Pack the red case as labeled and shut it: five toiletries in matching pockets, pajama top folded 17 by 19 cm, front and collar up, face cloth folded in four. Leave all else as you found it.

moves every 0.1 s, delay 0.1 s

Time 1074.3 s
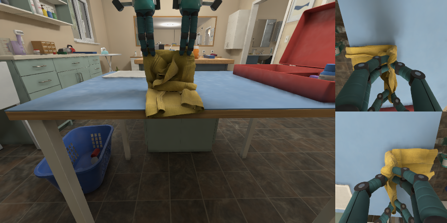C524 R515497365495599511500511401002t500490646i512510646m488508647e570445305 L487497365506599512499488599000t500506646i512490646m488490647e431449306 E500524

R502511484503500500500 L501511484503500500500
R501511484503500500500 L501511484503500500500
R502511484503500500500 L501511484503500500500
R502511484503501500500 L502511484503500500500
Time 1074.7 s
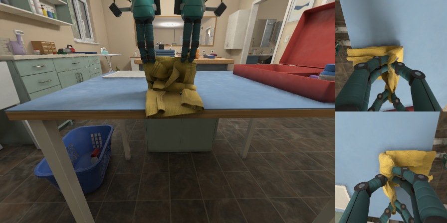C524 R515502358495599516500516401002t500490646i512510646m488508647e578445304 L488502358505598517499483599000t500506646i512490646m488490647e424451305 E500524

R502511484503501500500 L501511484503500500500
R501511484503500500500 L501511485503500500500
R501511484503500501500 L501511485503500500500
R502511484503500500500 L501511484503500500500
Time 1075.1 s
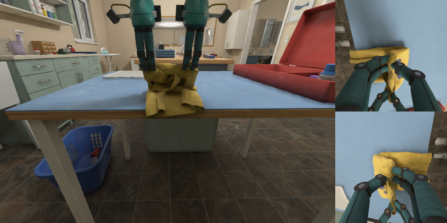C524 R516507351495598521499521402002t500490646i512510645m488508646e584446302 L489507351505597522499478598000t500506646i512490646m488490647e419452304 E500524

R502511484503500500500 L501510484503500500500
R502511484503500500500 L502510484503501500500
R502511484503500500500 L502511484503501500500
R501511484503500500500 L501511485503500500500
